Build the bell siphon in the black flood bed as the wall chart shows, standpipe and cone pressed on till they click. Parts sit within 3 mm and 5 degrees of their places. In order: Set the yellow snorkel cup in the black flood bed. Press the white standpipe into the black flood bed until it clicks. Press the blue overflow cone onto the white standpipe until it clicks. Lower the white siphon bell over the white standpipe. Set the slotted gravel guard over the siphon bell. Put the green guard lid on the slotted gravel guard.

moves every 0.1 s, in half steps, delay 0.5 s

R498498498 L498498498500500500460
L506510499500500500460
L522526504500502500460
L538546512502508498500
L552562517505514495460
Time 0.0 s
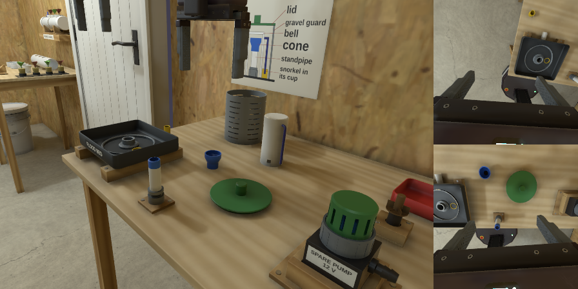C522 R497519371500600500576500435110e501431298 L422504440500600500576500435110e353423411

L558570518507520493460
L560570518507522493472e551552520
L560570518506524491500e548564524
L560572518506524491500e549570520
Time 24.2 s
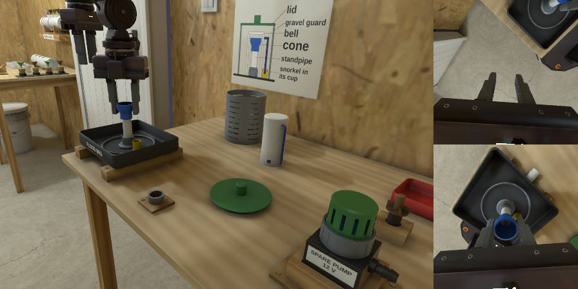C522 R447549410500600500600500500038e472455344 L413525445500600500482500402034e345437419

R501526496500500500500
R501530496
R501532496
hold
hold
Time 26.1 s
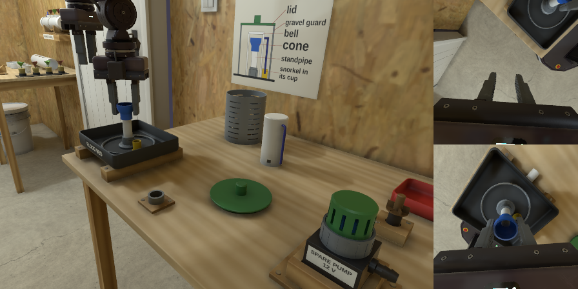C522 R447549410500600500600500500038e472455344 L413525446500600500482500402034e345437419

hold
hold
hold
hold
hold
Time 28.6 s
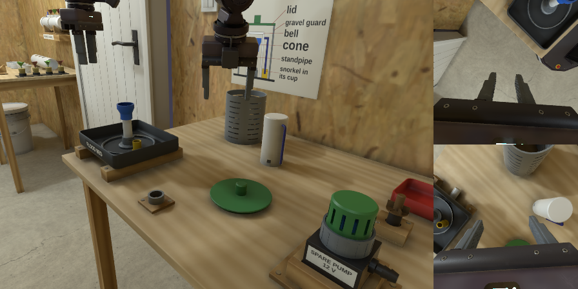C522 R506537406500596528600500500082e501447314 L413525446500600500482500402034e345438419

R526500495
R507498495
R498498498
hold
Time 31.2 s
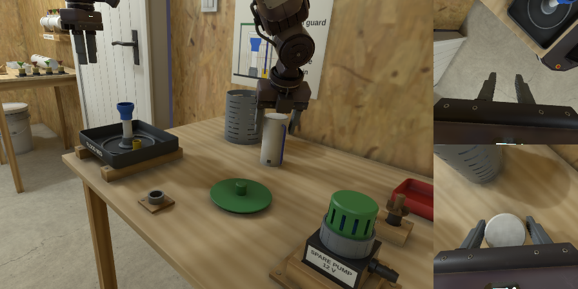C522 R537558411500593537600500499072e500467322 L413525445500600500482500402034e345438419

R499498496500500500490
R499498496500500500490
R497498495500500500490
hold
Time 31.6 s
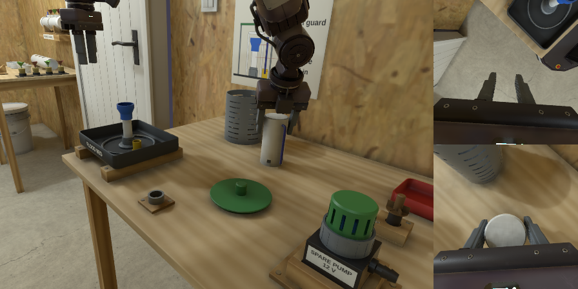C522 R537558412500593537600500499063e499467322 L413525445500600500482500402034e345438419

hold
hold
hold
R499496496
R499496494
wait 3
R493472496
R482448496
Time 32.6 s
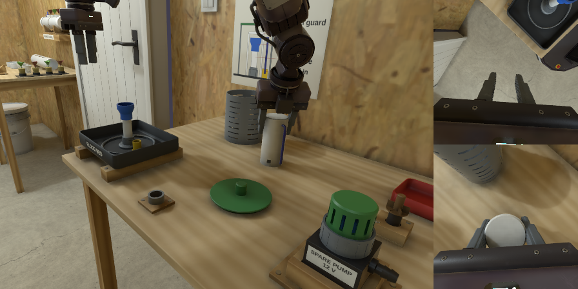C522 R537558411500593537600500500055e499467322 L413525445500600500482500402034e345438419

R454440497500494500500
R423444497500490500500
R409450498500488500500
R400456500500486500500
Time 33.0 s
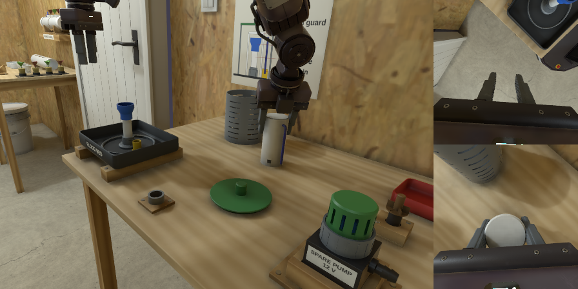C522 R537557411500593537600500500055e500467322 L413525445500600500482500402034e345438419

R398460500500486500500
R400460500500486502500
R400460500500484502500
R400460500500484500500e487474512
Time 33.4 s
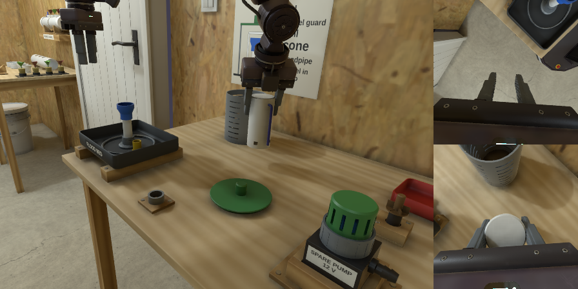C522 R525545411499593537600500504055e503458316 L413525445500600500482500402034e345438419

R400460500500486500500e485474515
R400460500500486502500e482478519
R402462501500484502500e480480520
R402460501500484500500
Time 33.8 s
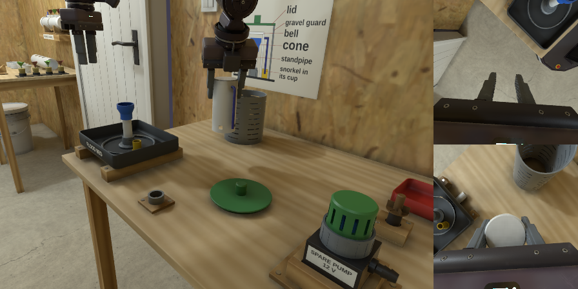C522 R502536412494593537599500515055e503451313 L413525445500600500482500402034e345438419

R402460499500486500500
R402460499500486500500
R402464499500486500500
R406470499500490500500e467482532
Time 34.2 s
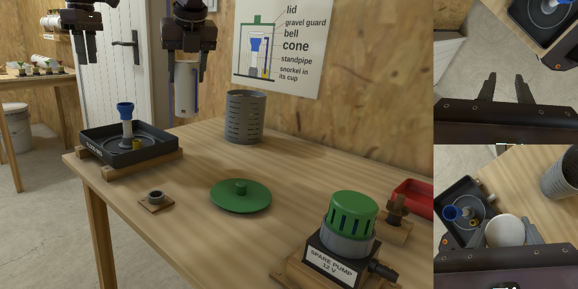C522 R480527412490593536596500527055e501445314 L413525445500600500482500402034e345437419

R435498499500494502500e476494526
R466522497
R491520496
R501506496
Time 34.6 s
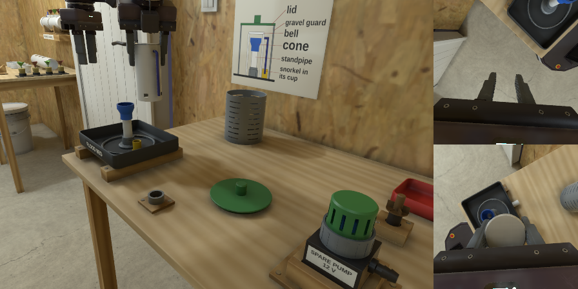C522 R458519412486593534593500537055e496440319 L413525446500600500482500402034e345438419

hold
hold
R498514500
R500532500502500498500
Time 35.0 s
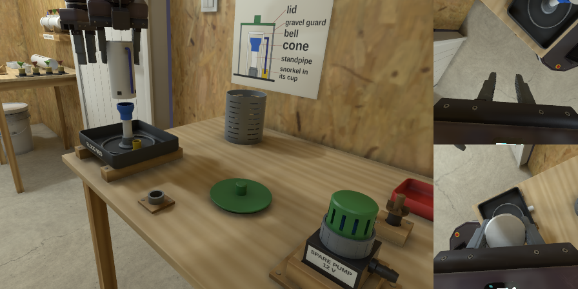C522 R445520412484593533591501541055e491439324 L413525446500600500482500402034e345437419

R500544498
R501550496
R500560498
R501570496e499536516
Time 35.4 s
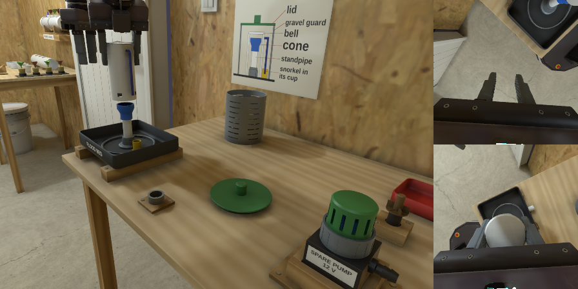C522 R445520412484593533591501541055e491439324 L413525445500600500482500402034e345437419

R501568496e499536514
R501560496e497532514
R501542496e495528513
R500526498e496520509
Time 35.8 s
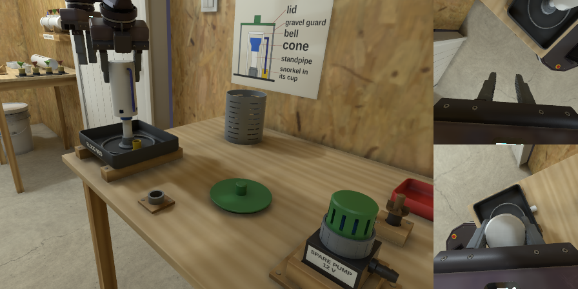C522 R445531413485593534591500541055e492445326 L413525446500600500482500402034e345437419

R501518496
R499514496
R499508496
hold
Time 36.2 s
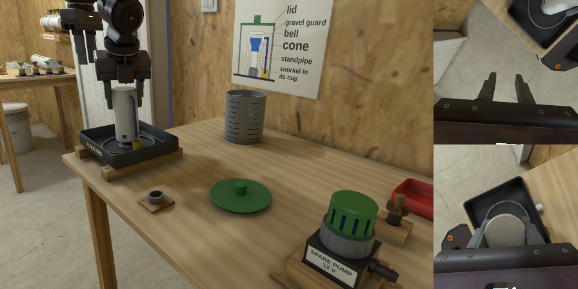C522 R445545413485593534591500541055e492452329 L413525446500600500482500402034e345437419

hold
R501500496500500500517
hold
hold
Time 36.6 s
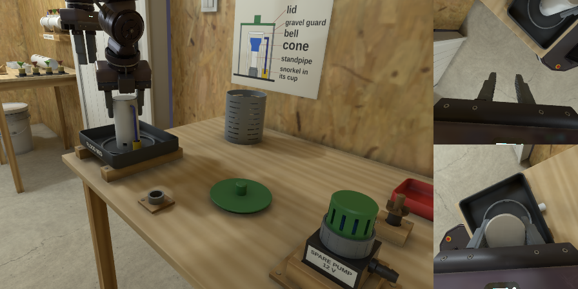C522 R445550413485593534591500541055e492455330 L413525445500600500482500402034e345437419

hold
hold
hold
hold
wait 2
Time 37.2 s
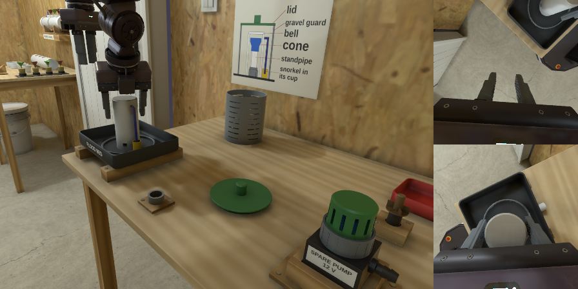C522 R445551413485593534591500541072e492455330 L413525446500600500482500402034e345437419

R500498498
R502498498
R502498498
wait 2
R504478491
R506452481
R509428473
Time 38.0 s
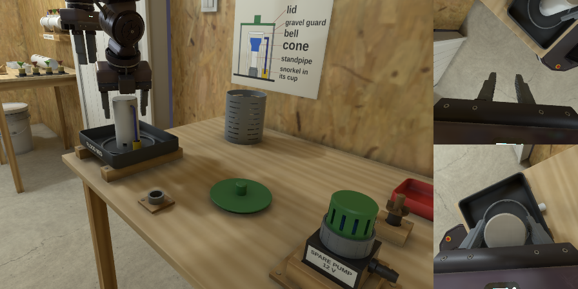C522 R446551413485593534591500541072e492455330 L413525446500600500482500402034e345437419

R516418473500502500460e515454466
R532430494502504500460e509464473
R551454520504506503460e507484483
R570482537507512504465e511506488
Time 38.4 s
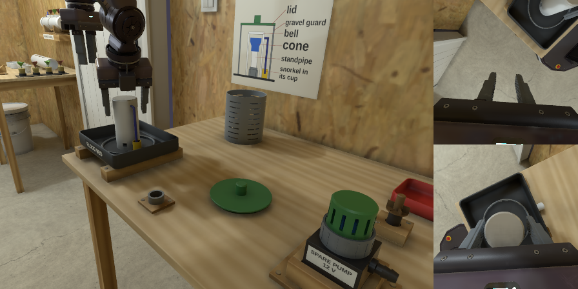C522 R446547412485593534591500541072e492455329 L413525446500600500482500402034e345437419

R585500546513518505500e515518489
R588508548515520505500
R588506548516522503500
R587506546516520503500 L499498496
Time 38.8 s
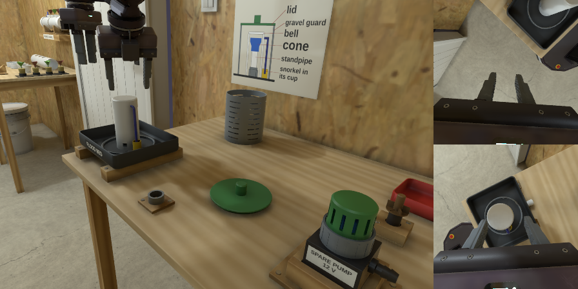C522 R452532410485592536592500539058e496446322 L413525445500600500482500402034e345437419

R589504546516520503500
R589506546516522501500e500528508
R589506546516522501500e495526515
R587506546514518501500e492532519
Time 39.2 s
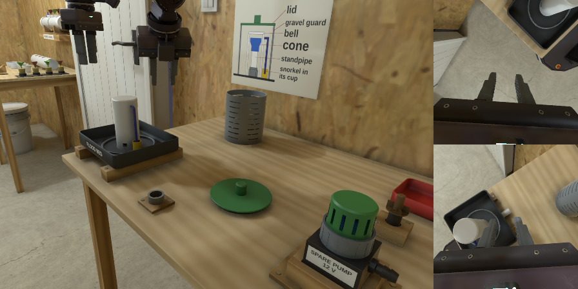C522 R470532421487588546597500526030e499448319 L413525446500600500482500402034e345437419

R581504543515516499500e486532528
R563504533510512500500
R545502521504506499500
R520498510
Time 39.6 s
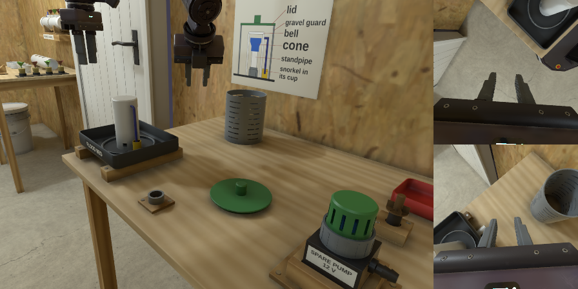C522 R488533431493583556599500512030e500455319 L413525445500600500482500402034e345437419

hold
R499498496
hold
hold
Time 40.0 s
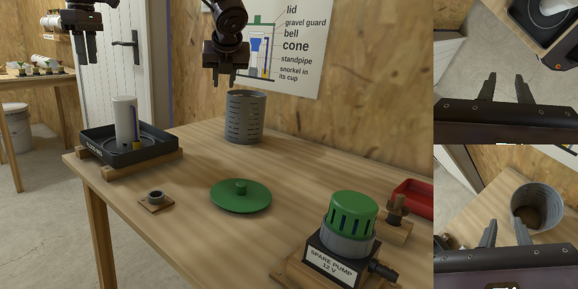C522 R506535441500577564600500500030e498461323 L413525446500600500482500402034e345438419

hold
R500512508500500500490
R500526518
R499536526
R500538533502500500500
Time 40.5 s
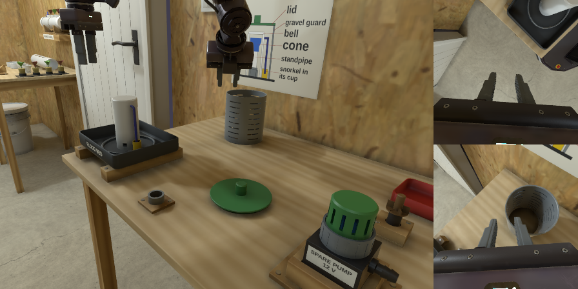C522 R508535443501577564600500499030e497461324 L413525445500600500482500402034e345438419

R500536531
R500530522
R500518512
R499510504500500500480
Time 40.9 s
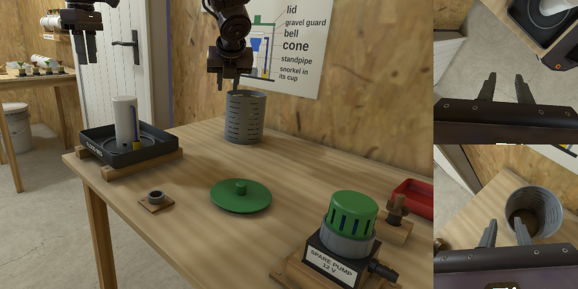C522 R508538445501577564600500499030e495464327 L413525445500600500482500402034e345438419

R500504500
hold
hold
hold
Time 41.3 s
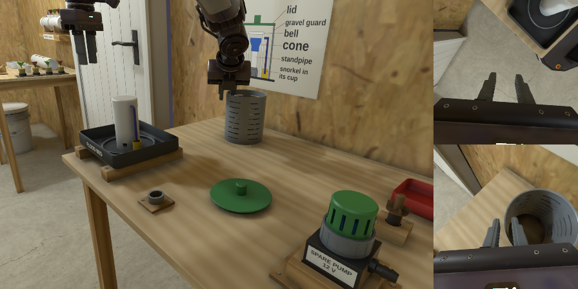C522 R508547453500577564600500500020e485473336 L413525446500600500482500402034e345438419

R496478491
R492452490
R479426482
R459418469500498500500e546434462
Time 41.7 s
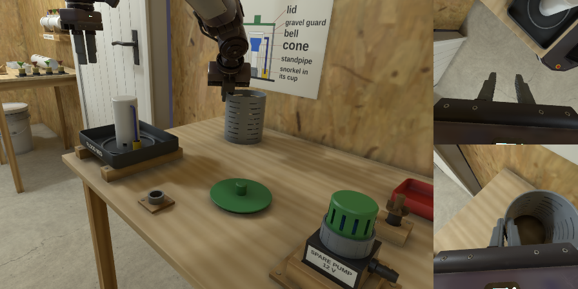C522 R509548454500577564600500500005e481475339 L413525445500600500482500402034e345437419

R440424461502494500500e541438459
R426442454500494500500
R420452453500494500500
R419456455500494500500
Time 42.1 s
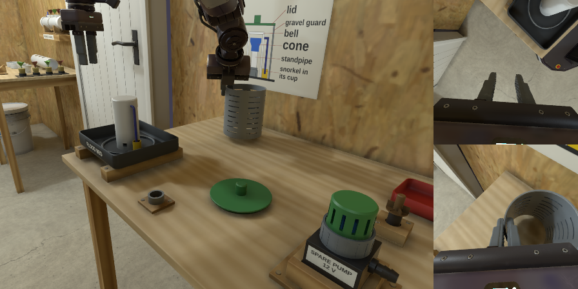C522 R507542454500577564600500499005e484472338 L413525446500600500482500402034e345438419

R419456455500494500500e514470472
R418454453500494500500e509468475
R418454451500494500500e504468482
R420454453500494500500e501472486
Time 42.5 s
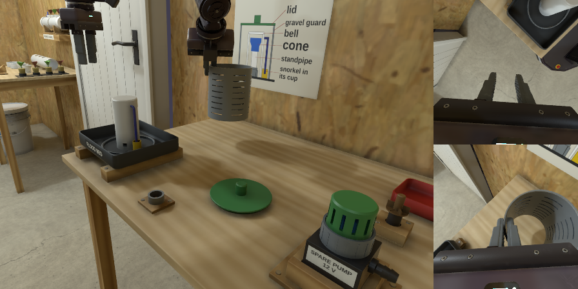C522 R493527445498577564600500502005e495458327 L413525445500600500482500402034e345437419

R419456455500494500500e498474489
R419456455500494500500e495476495
R420456453500494500500e493474496
R420454453500494500500e491472496
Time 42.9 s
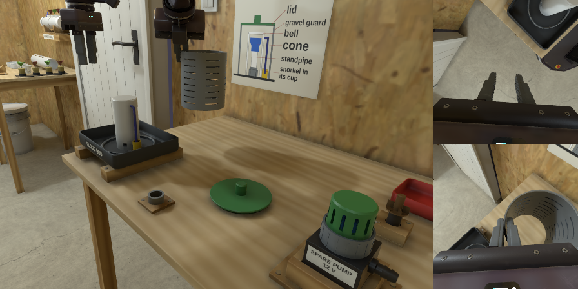C522 R475518435495577564600500507005e499451320 L413525446500600500482500402034e345437419

R420454453500494500500e487474502
R420460453500494500500e485476505
R423484456502494500500e485486511
R433514460e489498516
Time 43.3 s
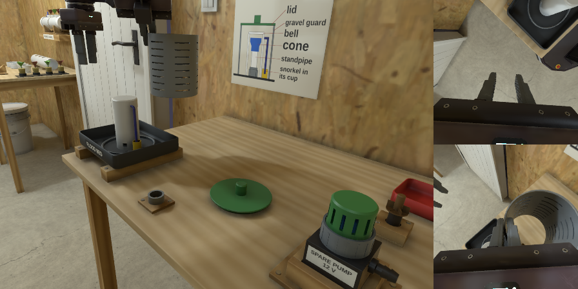C522 R457508425493577564599500511005e499444316 L413525446500600500482500402034e345437419

R458532475500498500500
R486538489
R497524495
hold
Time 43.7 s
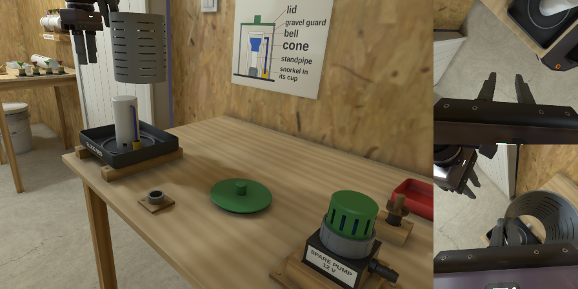C522 R442500416490577563599501515005e497438316 L413525445500600500482500402034e345438419

hold
hold
hold
hold
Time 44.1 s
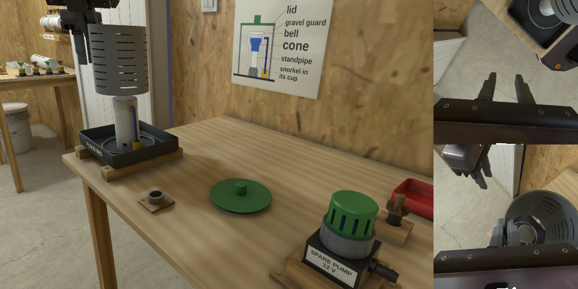C522 R432507411489577563599501516005e495439319 L413525446500600500482500402034e345437419

R503514495500500498500
R504532493
R501548494
R503558496e502528513
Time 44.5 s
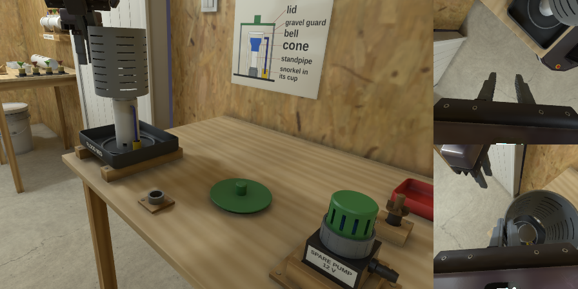C522 R432507411489577563599501516005e495439319 L413525445500600500482500402034e345437419

R501568496e501532515
R501574496e503540515
R501576496e501542516
R501568496500500498500e499538514
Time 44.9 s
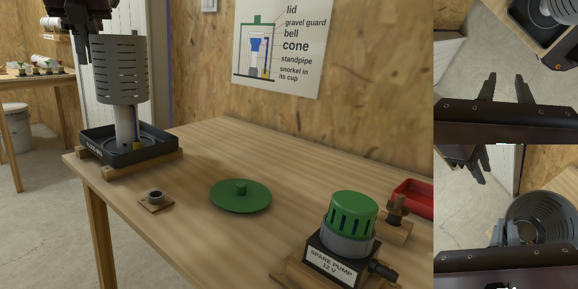C522 R432512410489577563599500517005e496441320 L413525446500600500482500402034e345437419

R499548496e500530508
R499530496e498522508
R501520496e499512504
R501516496e500508502
